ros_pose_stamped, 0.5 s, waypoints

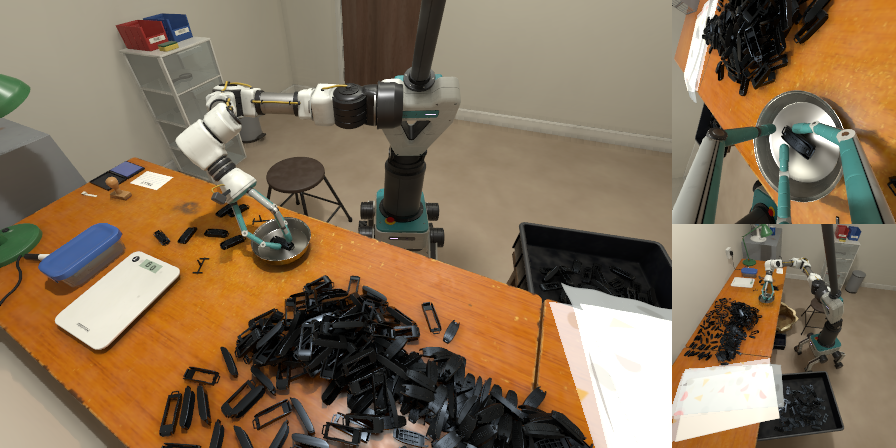R 573 -345 785, 28 60 -75, -37 -66 -66, 29, tips 0 -21 199, 18 11 200, -18 11 200. Base. Camera 1072 -126 1331, -71 -12 -69, -10 99 -7
pose: {position: {x: 0.5726, y: -0.3447, z: 0.7854}, orientation: {x: -0.907, y: 0.228, z: -0.070, w: 0.346}}
gripper: {position: 0.0287}
thumb: {thumb_x: 0.0000, thumb_y: -0.0205, thumb_z: 0.1995}
index: {index_x: 0.0181, index_y: 0.0106, index_z: 0.1998}
middle: {middle_x: -0.0178, middle_y: 0.0107, middle_z: 0.1998}
base: {forward: 0.0000, left: 0.0000, turn_left: 0.000}

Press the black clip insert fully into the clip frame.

pose: {position: {x: 0.5720, y: -0.3445, z: 0.7938}, orientation: {x: -0.941, y: 0.175, z: -0.061, w: 0.284}}
gripper: {position: 0.0293}
thumb: {thumb_x: 0.0000, thumb_y: -0.0203, thumb_z: 0.1990}
index: {index_x: 0.0184, index_y: 0.0110, index_z: 0.1999}
middle: {middle_x: -0.0180, middle_y: 0.0109, middle_z: 0.2000}
base: {forward: 0.0000, left: 0.0002, turn_left: 0.000}
